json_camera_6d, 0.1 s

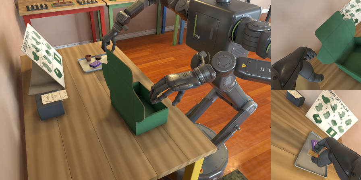R -167 -252 1345, 0 81 59, -93 21 -29, 14, tips 15 31 124, 24 60 125, 6 60 125, -10 41 57, -21 41 52. L 99 33 723, -39 76 51, 92 26 30, 73, tips 15 -3 124, 21 -91 126, 4 -91 125, -13 -91 122, -27 -92 108. Base. Camera 1463, -1 -81 -59
{"right": {"position": [-0.167, -0.252, 1.345], "rotation": [0.358, 0.547, -0.757, -0.934, 0.213, -0.288], "gripper": 0.014, "thumb": [0.015, 0.031, 0.124], "index": [0.024, 0.060, 0.125], "middle": [0.006, 0.060, 0.125], "ring": [-0.010, 0.041, 0.057], "little": [-0.021, 0.041, 0.052]}, "left": {"position": [0.099, 0.033, 0.723], "rotation": [-0.097, -0.588, 0.803, 0.915, 0.264, 0.304], "gripper": 0.073, "thumb": [0.015, -0.003, 0.124], "index": [0.021, -0.091, 0.126], "middle": [0.004, -0.091, 0.125], "ring": [-0.013, -0.091, 0.122], "little": [-0.027, -0.092, 0.108]}, "base": [0.000, 0.000, 0.000]}

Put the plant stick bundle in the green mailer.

{"right": {"position": [-0.149, -0.227, 1.300], "rotation": [0.375, 0.543, -0.752, -0.927, 0.222, -0.302], "gripper": 0.001, "thumb": [0.016, 0.045, 0.120], "index": [0.022, 0.051, 0.123], "middle": [0.006, 0.054, 0.122], "ring": [-0.010, 0.042, 0.056], "little": [-0.021, 0.042, 0.051]}, "left": {"position": [0.099, 0.033, 0.723], "rotation": [-0.097, -0.589, 0.803, 0.916, 0.264, 0.304], "gripper": 0.073, "thumb": [0.015, -0.003, 0.124], "index": [0.021, -0.091, 0.126], "middle": [0.004, -0.090, 0.125], "ring": [-0.013, -0.091, 0.121], "little": [-0.027, -0.092, 0.108]}, "base": [0.000, 0.000, 0.000]}
